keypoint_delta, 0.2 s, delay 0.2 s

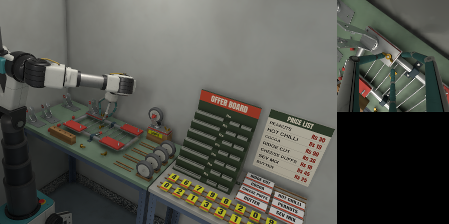R -314 926 1663, -27 96 11, 87 30 -39, 57, tips 0 -33 199, 31 18 200, -32 18 200. Base. Camera 981, 6 45 89, 99 -13 0

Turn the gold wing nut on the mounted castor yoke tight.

R533500510497498503505501500t500495501i500500500m500500500 B500500500
